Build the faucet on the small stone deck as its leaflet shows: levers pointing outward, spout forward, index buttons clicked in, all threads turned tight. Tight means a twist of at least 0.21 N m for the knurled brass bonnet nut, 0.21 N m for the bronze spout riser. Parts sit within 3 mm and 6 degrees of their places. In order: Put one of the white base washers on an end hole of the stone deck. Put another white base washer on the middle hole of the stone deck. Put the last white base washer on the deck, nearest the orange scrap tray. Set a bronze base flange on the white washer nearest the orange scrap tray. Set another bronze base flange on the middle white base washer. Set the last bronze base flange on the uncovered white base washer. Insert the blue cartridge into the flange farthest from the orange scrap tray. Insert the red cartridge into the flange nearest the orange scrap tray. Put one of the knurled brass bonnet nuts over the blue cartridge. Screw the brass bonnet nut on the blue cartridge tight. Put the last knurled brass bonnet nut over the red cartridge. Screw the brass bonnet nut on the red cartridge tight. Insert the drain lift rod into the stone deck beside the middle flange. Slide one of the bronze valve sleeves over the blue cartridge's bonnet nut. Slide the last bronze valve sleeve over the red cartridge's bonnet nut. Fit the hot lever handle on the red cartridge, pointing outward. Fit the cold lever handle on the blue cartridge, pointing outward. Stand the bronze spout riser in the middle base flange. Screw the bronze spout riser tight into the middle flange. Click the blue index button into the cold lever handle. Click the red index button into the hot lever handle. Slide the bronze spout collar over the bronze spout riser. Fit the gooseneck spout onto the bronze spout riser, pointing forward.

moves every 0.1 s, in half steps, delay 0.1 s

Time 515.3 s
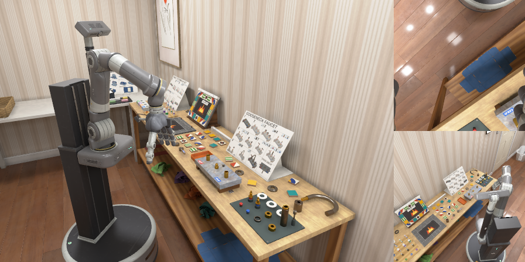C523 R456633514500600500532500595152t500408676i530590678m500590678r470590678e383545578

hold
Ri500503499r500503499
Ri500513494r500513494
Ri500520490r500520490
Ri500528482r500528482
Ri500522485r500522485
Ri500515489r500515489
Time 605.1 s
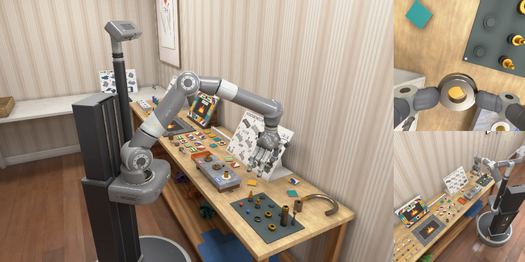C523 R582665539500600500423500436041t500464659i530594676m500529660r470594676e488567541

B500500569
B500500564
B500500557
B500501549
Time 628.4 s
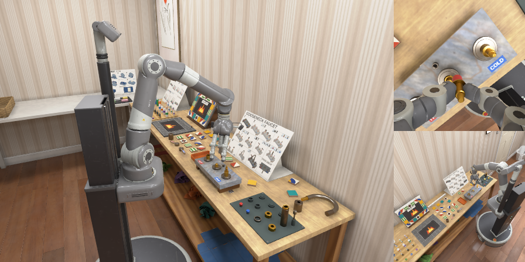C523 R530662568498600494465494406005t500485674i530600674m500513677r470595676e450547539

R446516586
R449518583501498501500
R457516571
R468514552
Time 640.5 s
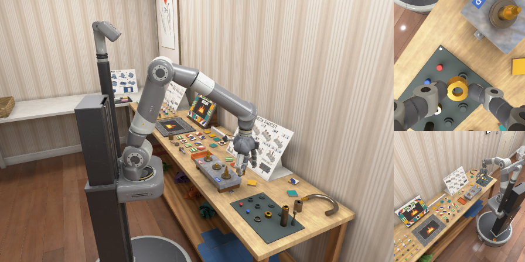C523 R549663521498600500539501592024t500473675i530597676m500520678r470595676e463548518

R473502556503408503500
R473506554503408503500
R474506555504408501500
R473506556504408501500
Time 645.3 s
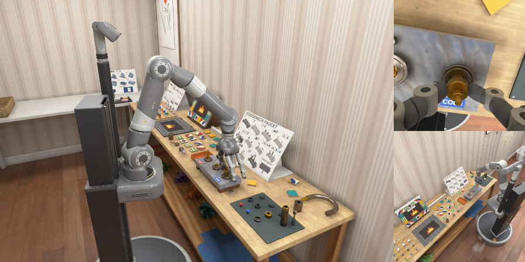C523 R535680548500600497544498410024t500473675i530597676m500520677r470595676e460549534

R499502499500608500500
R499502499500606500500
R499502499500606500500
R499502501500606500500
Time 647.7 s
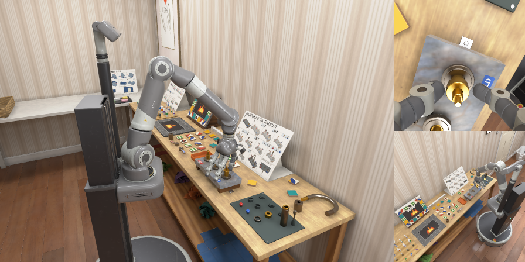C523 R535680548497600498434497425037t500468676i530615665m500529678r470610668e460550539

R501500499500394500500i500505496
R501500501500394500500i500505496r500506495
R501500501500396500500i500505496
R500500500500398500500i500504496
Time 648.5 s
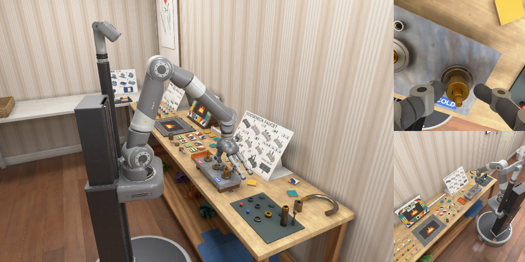C523 R536680548503600497578496437038t500468676i530624658m500529678r470625657e460548532

R500500500500406500500
R500500500500408500500
R500500500500408500500
R500500500500408500500
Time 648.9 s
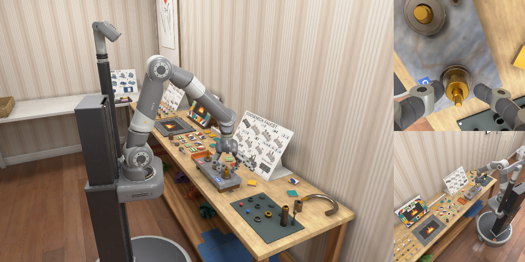C523 R536680549504600500600496506038t500468676i530624657m500529678r470625657e460548529

R500500500501408501500
R500500500501408501500
R500500500500408500500
R497502500500408500500
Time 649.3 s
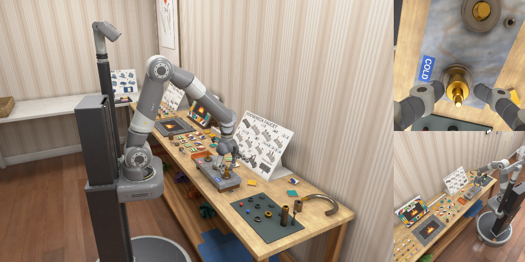C523 R536680549503600503571496570038t500468676i530624657m500529678r470625657e460548526

R497502500501408501500
R500500500501406501500
R501500499500404500500
R500500500500408500500
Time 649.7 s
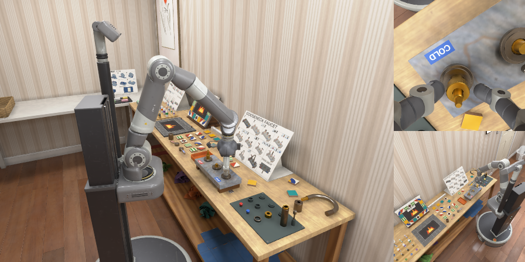C523 R535680549500600504507496600038t500468676i530624657m500529678r470625657e462548524

R500500500501422501500
R500500500500440500500
R500500500500468500500
hold
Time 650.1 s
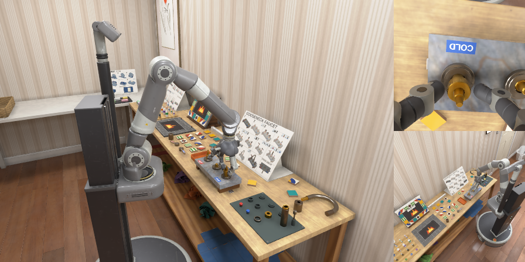C523 R535680549498600504449496586038t500468676i530624657m500529678r470625657e464549523

hold
R499500499500504500500t500501500m500499500
R499500499500506500500t500505500m500496500
R500500500500506500500
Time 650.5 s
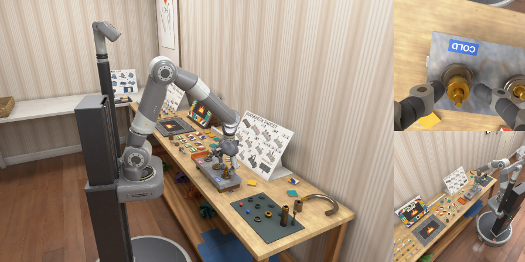C523 R535680549497600504446495584037t500468676i530624657m500529678r470625657e464549522

R500500500500506500500m500496500
R500500500500508500500t500504500m500496500
R500500500500514500500t500499500m500496500
R500500500500536500500t500499500m500496500
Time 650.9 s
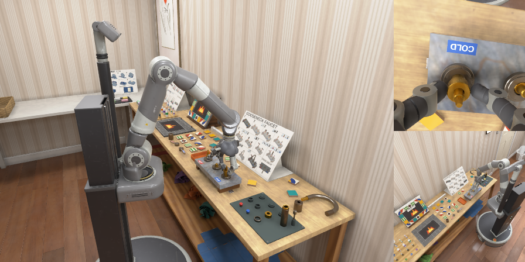C523 R535681549497600504451495587029t500473676i530624657m500525678r470625657e464549523

R500500500500558500500t500503499m500496499
R500500500500576500500t500511497i500495504m500486495r500495504
R500500500500588500500t500519494i500493506m500476490r500493506
R500500500500592500500t500520493i500492506m500473488r500493506
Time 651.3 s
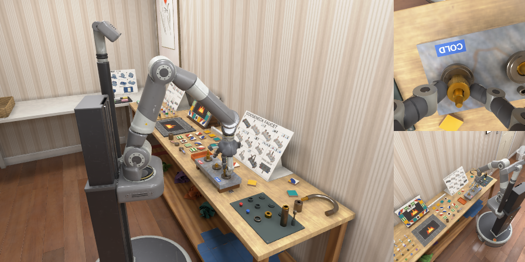C523 R535681549499600505490495599026t500473676i530624658m500522678r470624658e463548524

R501498501500594500500t500520493i500492506r500492506
R501498501499594499500i500492506r500492506
R501500501499592499500i500492505m500473489r500492506
R501498501501590499500i500492505r500492505
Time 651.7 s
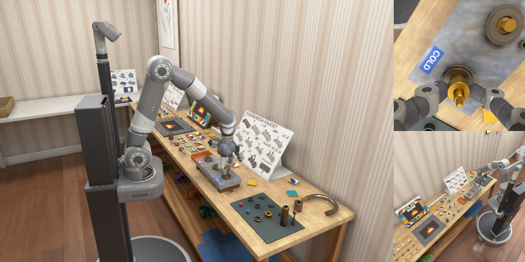C523 R535681549502600503558496581023t500475675i530614665m500521677r470614665e461548526

R503498500501590499500i500492505r500492505
R503498500500590500500i500492505r500492505
R503500500500590500500i500492505r500492505
R503500500500592500500i500491504
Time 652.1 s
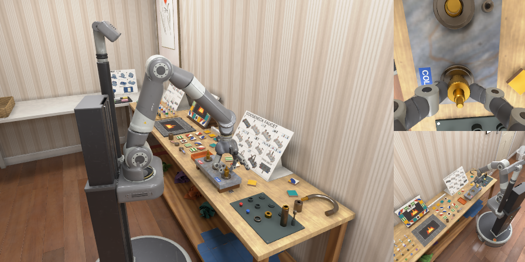C523 R535681549504600501597496525023t500475676i530604671m500521677r470605671e460548528

R501498499499594499500
R501498499499594499500e497502521
R501500499500594500500
R501500499500594500500
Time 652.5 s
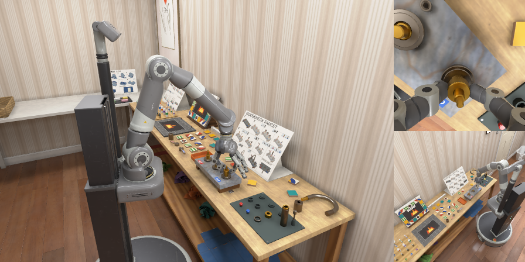C523 R535681548504600498589495454023t500475676i530595676m500521677r470599675e459548531

R501498499500596500500
R501500499500598500500
R501500499499600499500
R501498499499602499500
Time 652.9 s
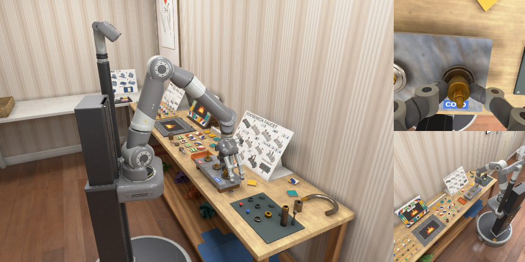C523 R535681548501600496535496406023t500475676i530595676m500521677r470599675e460549535

R501500499500604500500
R500500500500608500500
R500498500500610500500
R500500500500610500500
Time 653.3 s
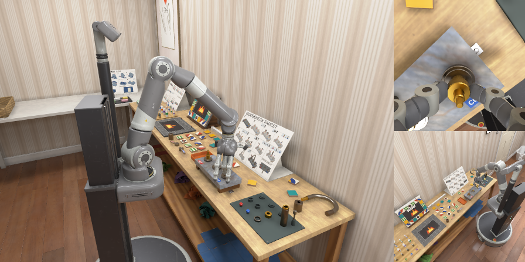C523 R535681549498600496456495410023t500475676i530595676m500521678r470599675e460550539

R501500499500596500500
R500498500500574500500
R499498499500544500500
R499500499500516500500
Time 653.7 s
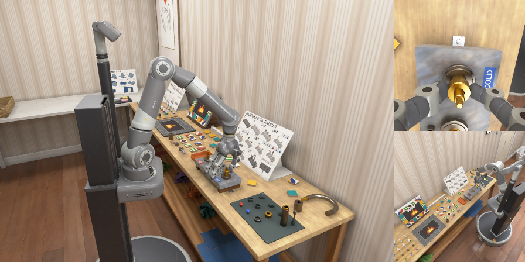C523 R535681549496600498408495462023t500475676i530595676m500521678r470599675e461551542

hold
hold
R500498500500496500500t500512496m500483493
Rt500502499m500497499
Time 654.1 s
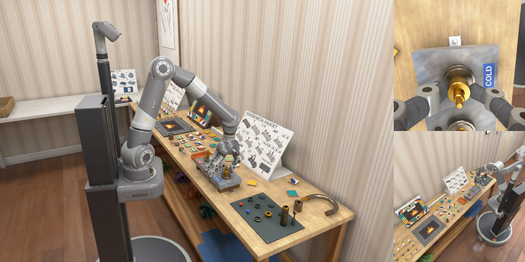C523 R535681549496600499405495469023t500475676i530595676m500521678r470599675e461551542

R499500499500496500500t500499500m500501500
R499500499500494500500t500497500m500502500
R500500500500490500500t500497500m500503500
R500500500500484500500t500495500i500505498m500506500r500505497
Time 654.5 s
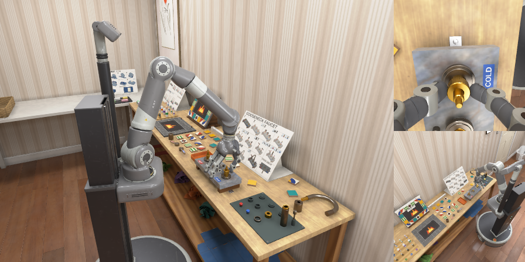C523 R535681548496600498406495465027t500473676i530595676m500523678r470599675e461551542

R500500500500464500500t500495500i500515492r500514491
R501500499500442500500t500497500i500517491r500515491
R501500499500418500500t500499500i500516490r500515490
R500498500500402500500i500514490r500513490
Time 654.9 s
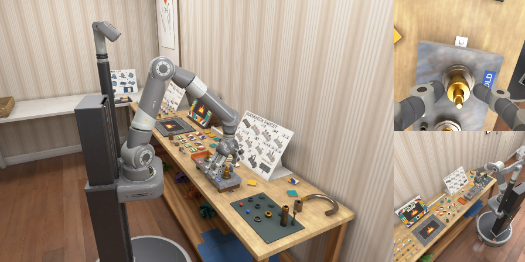C523 R535681548496600497419495441038t500468676i530607670m500529678r470610669e461550541

R500498500500394500500i500512491r500508493
R501500499500392500500i500509493
R501500499500394500500r500505496
R500500500500396500500
